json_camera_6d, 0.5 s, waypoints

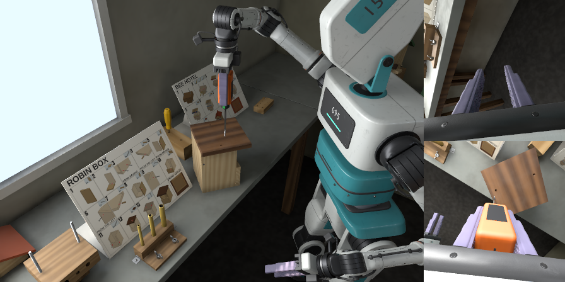R 44 -142 1113, 2 80 61, 24 -59 77, 42. L 198 417 1089, -72 32 62, 69 46 56, 40. Base. Camera 985, -1 -79 -61
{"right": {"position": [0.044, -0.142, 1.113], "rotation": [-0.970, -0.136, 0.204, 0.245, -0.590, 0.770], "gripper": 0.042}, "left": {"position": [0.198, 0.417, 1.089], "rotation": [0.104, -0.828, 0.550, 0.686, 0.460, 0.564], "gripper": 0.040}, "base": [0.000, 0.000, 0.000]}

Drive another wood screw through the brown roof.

{"right": {"position": [0.039, -0.132, 1.124], "rotation": [-0.970, -0.137, 0.203, 0.245, -0.591, 0.769], "gripper": 0.032}, "left": {"position": [0.198, 0.417, 1.089], "rotation": [0.104, -0.828, 0.550, 0.685, 0.461, 0.564], "gripper": 0.040}, "base": [0.000, 0.000, 0.001]}
